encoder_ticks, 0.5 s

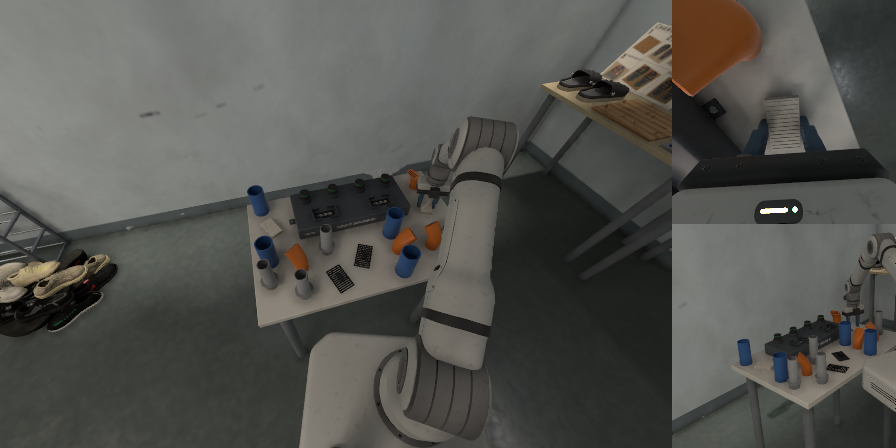R joints 13 60 75 0 46 -9, 696 -153 13, -1 0 -100, -8 -100 0, 43. Torso joints 448. Base. Camera -1 155 753, 62 4 -79, 6 -100 0
2201,2726,2898,2045,2571,1949,43,448,0,0,2048

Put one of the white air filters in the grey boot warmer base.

2201,2699,2902,2045,2594,1949,33,448,0,0,2048
